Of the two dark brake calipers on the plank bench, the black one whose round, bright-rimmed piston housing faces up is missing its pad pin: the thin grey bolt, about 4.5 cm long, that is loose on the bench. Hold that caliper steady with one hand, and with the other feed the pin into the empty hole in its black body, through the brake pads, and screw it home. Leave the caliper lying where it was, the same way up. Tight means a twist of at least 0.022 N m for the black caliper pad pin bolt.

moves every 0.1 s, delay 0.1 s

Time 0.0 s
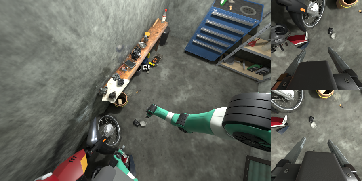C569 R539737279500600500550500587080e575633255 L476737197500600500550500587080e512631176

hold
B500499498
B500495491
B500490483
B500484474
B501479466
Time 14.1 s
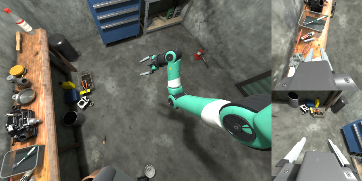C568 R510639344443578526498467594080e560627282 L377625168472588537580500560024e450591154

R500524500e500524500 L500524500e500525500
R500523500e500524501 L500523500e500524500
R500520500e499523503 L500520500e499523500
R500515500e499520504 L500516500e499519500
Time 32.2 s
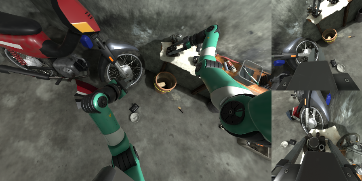C569 R565637388439575527541500591080e586595315 L491612308539565565564531430011e489601221

R500500500500500500460
R500500500500500500460
R501500500500500500490
R500500500500500500490
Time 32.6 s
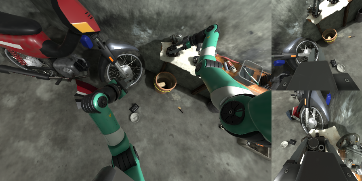C569 R565637389440575527541500591061e586595315 L491612308539565565564531430011e489602221

R500500500500500500490
hold
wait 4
R500499499
R499494499
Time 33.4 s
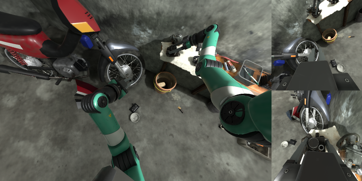C569 R565637389440575527541500591061e586595315 L491612308539565565564531430011e489601221

R496487499501499500500
R487480498502498499500
R478477496502496499500
R465480491503494497500
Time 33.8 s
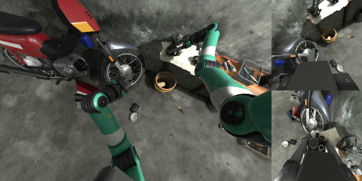C569 R562633388440576527540499592061e583597315 L491612308539565565564531430011e489601221

R456487485504492496500
R450494480505492496500
R449500477505491496500
R450503475505491496500
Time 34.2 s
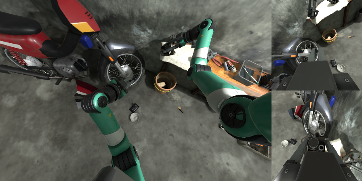C569 R546629382442577526531492595061e574604311 L491612308539565565564531430011e489601221

R452505473505491496500 L500499501
R454505470505491497500
R456506467506492497500
R459506464506492497500
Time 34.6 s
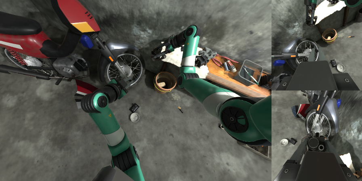C569 R528632371443579525520484597061e564613303 L491612308539565565564531430011e489601221

R461505462506492498500
R463504459506491498500
R465503458507491498500
R468503455507491499500
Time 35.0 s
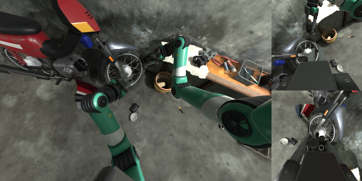C569 R514634356444579526510475596061e558620292 L491612308539565565564531430011e489601221

R471502453507491499500
R474500451507491500500
R477499451507491500500
R482498454506492500500
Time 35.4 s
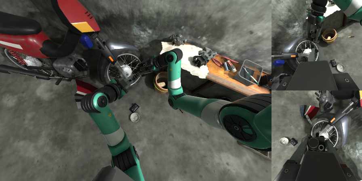C569 R503635338442577527499466594061e556626278 L491612308539565565564531430011e489601221

R486497459505493500500
R491497468504495500500
R494497477503496501500 L500500502
R497497484502497501500 L500503503
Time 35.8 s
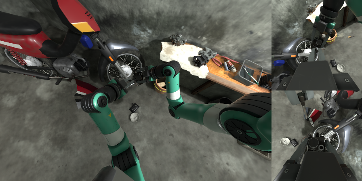C569 R498635324440575527491460591061e557629269 L491612308539565565564531430011e489601221

R498497489502498500500 L500506505
R499497491501498500500 L501510506501500501500
R499497493501498500500 L501511507
L501510506
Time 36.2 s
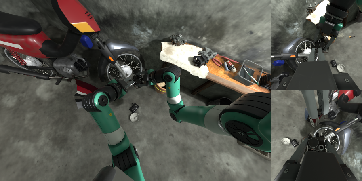C569 R498634319439574527489458590061e558629267 L491614309539565565564532430011e489602221

L501508505
R500498500 L501506504
L500504503
hold
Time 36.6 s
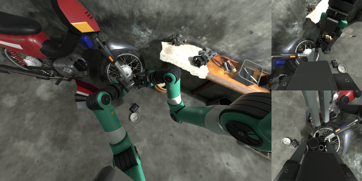C569 R497634318439574526488458590061e558629266 L491617311538565565564532430011e490602221

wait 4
R500499501
hold
hold
hold
L501504501
L502508502
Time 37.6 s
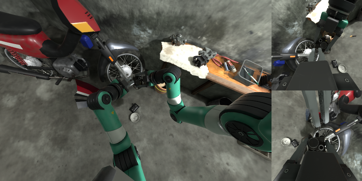C569 R497634318439574526488458590061e558629266 L491618311538565565564532430011e490602221

L503511503501500500500
L503510503
L501507503
L500505502
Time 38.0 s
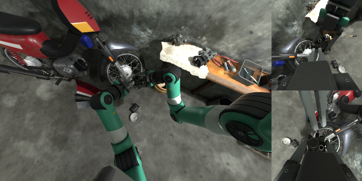C569 R497634318439574526488458590061e558629266 L492621312538565566564533430011e491603221

L500503502
hold
hold
hold
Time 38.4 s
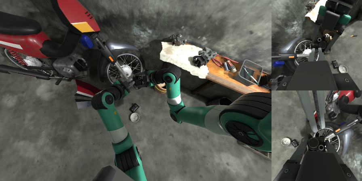C569 R497634318439574526488458590061e558629266 L492622313538565566564533431011e491603221

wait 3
L499500501500501499500
L498501501
L498501502
L499501502
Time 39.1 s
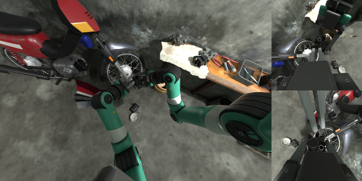C569 R497634318439574526488458590061e558629266 L492623313539564566564532430011e490603221

L500502502
hold
L500503501
L500503501
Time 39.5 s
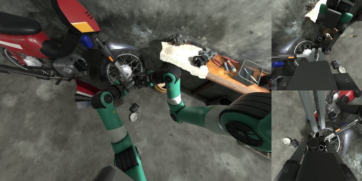C569 R497634318439574526488458590061e558629266 L492623313539564566564532430011e490603221

hold
hold
L500500501
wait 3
L500502502
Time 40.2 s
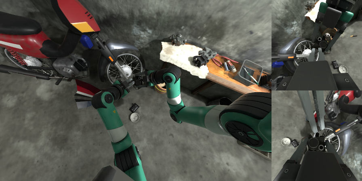C569 R497634318439574526488458590061e558629266 L492624313539564566564532430011e491603221

L500504503
L500507504
L500507504
L501508504
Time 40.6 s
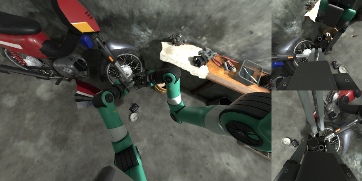C569 R497634318439574526488458590061e558629266 L492626314540564566564532430011e491603221

L501507504
L500506504
L500505503
L500503503
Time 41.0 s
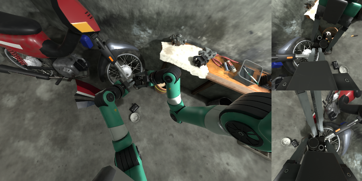C569 R497634318439574526488458590061e558629266 L492628316540564566564532430011e491602222

L500503502500500500510
L500501501500500500506
hold
hold
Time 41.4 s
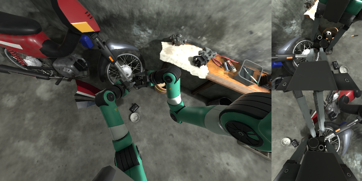C569 R497634318439574526488458590061e558629266 L492629316540564566564532430017e491602222

L500500501499499500500
L499499500494497499500
L499499499488495499500
L498498499483493499500
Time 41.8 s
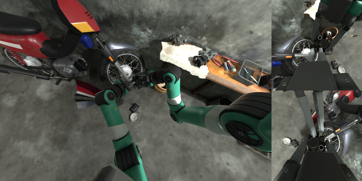C569 R497634318439574526488458590061e558629266 L492629316538568562566527430017e491600224

L499497499482492499500
L498497499481492499500
L499498498483493500500
L499498499488495500500
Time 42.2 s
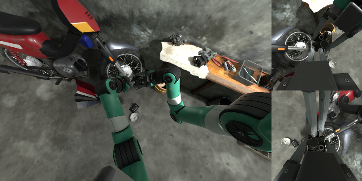C569 R497634318439574526488458590061e558629266 L492628315534581549573510432017e491590230

hold
R500498500
hold
L500500500
hold
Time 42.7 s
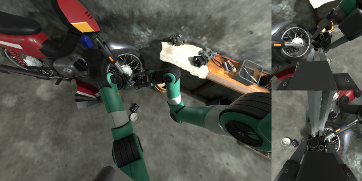C569 R497634318439574526488458590061e558629266 L492628315533583545575507434017e491587232

hold
L500500500497493496500
L500499500494485492500
L500499500492480489500
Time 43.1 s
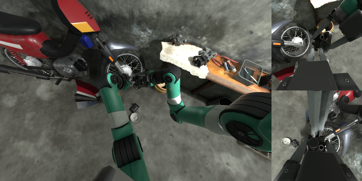C569 R497634318439574526488458590061e558629266 L492628315533583545580501440017e491588232

L500499500491479488500
L500501501491479488500
L500503502491478489500
L500503502491479489500
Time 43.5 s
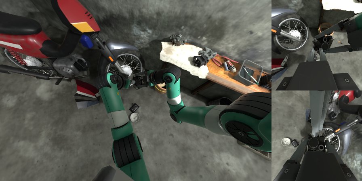C569 R497634318439574526488458590061e558629266 L492629315533583545592483465017e491587232

L500503502492479489500
L500501502492479489500
L500501501492480489497
L500500501495487493500
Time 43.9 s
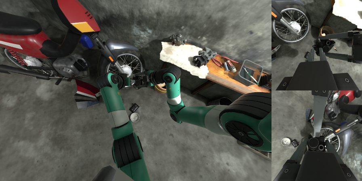C569 R497634318439574526488458590061e558629266 L492629315533583545594467493017e491587232

L500500501498494497500
L500499500500498499497
L500499500500500500500
L500500500500500500497
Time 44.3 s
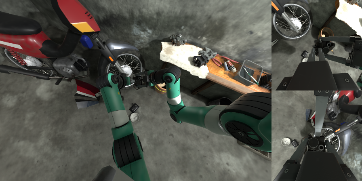C569 R497634318438574526488458590061e558629266 L492629315533583545593464499011e491587232

hold
R500498501
L500500501501504502500
L500500501507520510500
L500500501515538520500
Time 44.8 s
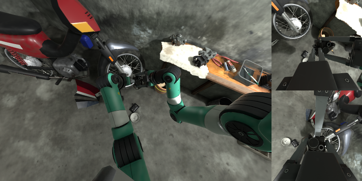C569 R497634318439574526488458590061e558629266 L492629315533583545594466495010e491586232

R500498500501500501500 L500500500520550526500
R500498500 L500500500522554529500
L500500500522554529500
L500500501522554529500
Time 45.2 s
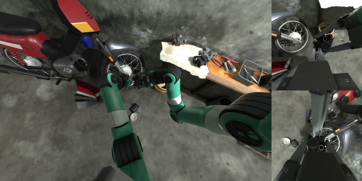C569 R497634318438574527488458590061e559629266 L492629315533583545577504436010e491587232

R500498501500500500500 L500500501521554529500
L500500501521555529500
L500500500522555530500
L500500500522555529500
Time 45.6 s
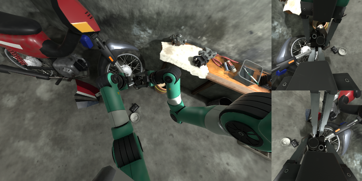C569 R497634318438574527488458590061e559629266 L492629315533583544511543411010e491586232

L500500500522555529500
L500500500522555529500
L500500501522555529500
L500500500522554529500
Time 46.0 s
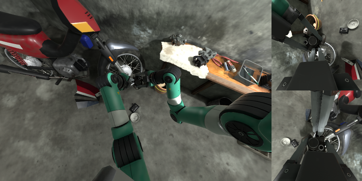C569 R497634318438574527488458590061e558629266 L492629315533583545437555445010e491587232

L500500500522554529500
L500500500522555529500
L500500501521555529500
L500500501521555529500
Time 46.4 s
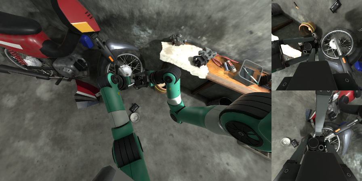C569 R497634318438574527488458590061e558629266 L492629315533583545406529515010e491587232

L500500501522555529500
L500500500522555529500
L500500500522555529500
L500500500522554529500
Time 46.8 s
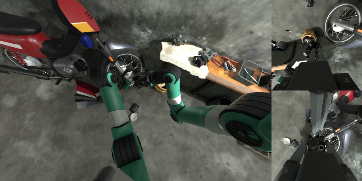C569 R497634318438574527488458590061e558629266 L492629315533583545436485576009e491587232

L500501501522554529500
L500501501522555529500
L500500500521555530500
L500500500521555530500
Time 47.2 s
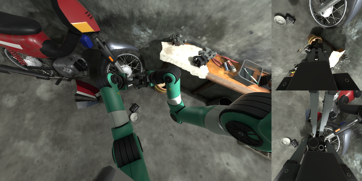C569 R497634318439574527488458590061e559629266 L492629315533583545509450586010e491587232

L500500500522555530500
L500500500520552527500
L500500500514535518500
L500500501506517509500
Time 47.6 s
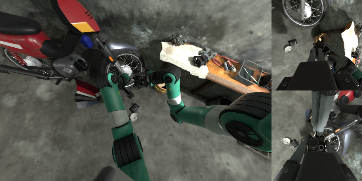C569 R497634318438574527488458590061e558629266 L492629315533583545574448542010e491587232

hold
hold
hold
L500500500500500500507
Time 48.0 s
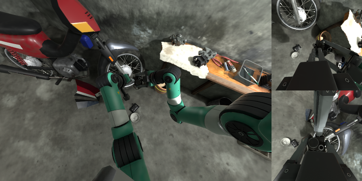C569 R497634319438574527488458590061e558629266 L492629316533583544580450534010e491586233

hold
hold
hold
R500498500 L500500501499496498500
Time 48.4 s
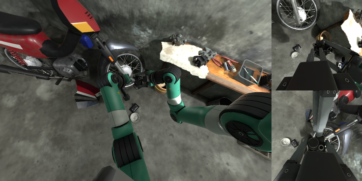C569 R497634319438574527488458590061e558629266 L492629315533583544580450534017e491586232

L500499500493480490500
L500498499486462480500
L500498499481450473500
L500498500479447471500
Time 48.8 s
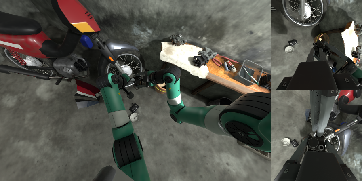C569 R497634318438574527488458590061e558629266 L492629315532583545548444568017e492588232

L500499500479446470500
L500499500479446470500
L500500500479445471500
L500500500479445471500
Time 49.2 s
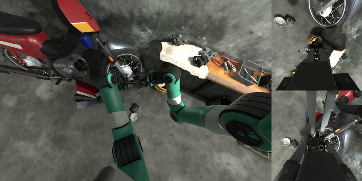C569 R497634318438574527488458590061e558629266 L492629315533583545472463588017e491588232

L500500500479445470500
L500500501479446470500
L499500501478446470500
L499499501478445470500
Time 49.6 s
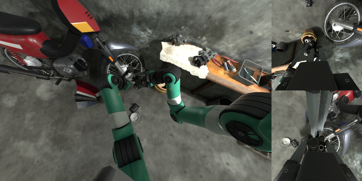C569 R497634318438574527488458590061e558629266 L492629315533583545414506551017e491588232

L500499501478445470500
L500500500479445470500
L500500500479446471500
L500500500479446471500
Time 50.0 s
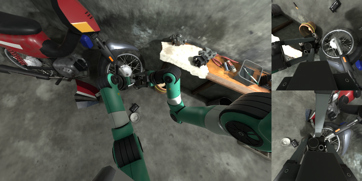C569 R497634318438574527488458590061e558629266 L492629315533583546413545480017e491588231

L500500501478446470500
L500500501478445470500
L499500501478445470500
L499500500478445471500
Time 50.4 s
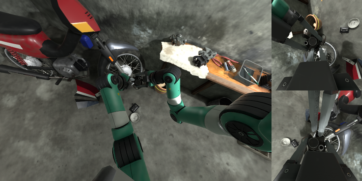C569 R497634318438574527488458590061e558629266 L492629315533583545470555422017e491588232

L500500500478445471500
L500500500479446470500
L500501501479446470500
L500502502479445470500
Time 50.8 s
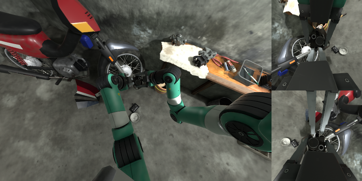C569 R497634318438574527488458590061e558629266 L492629315533583546547528416017e491588231

L500502502478445470500
L500502502478446470500
L500501501478446470500
L500500501480449472497
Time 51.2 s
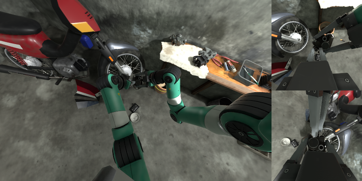C569 R497634318438574527488458590061e558629266 L492630315533583545592482466017e491588232

L500500501486465481500
L500500500493483491500
L500500500498495498497
hold
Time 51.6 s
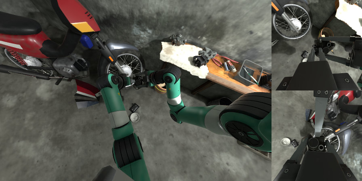C569 R497634318438574527488458590061e558629266 L492630315532583546593464499012e492588232

L500500501500500500497
hold
hold
L500500500501504501500
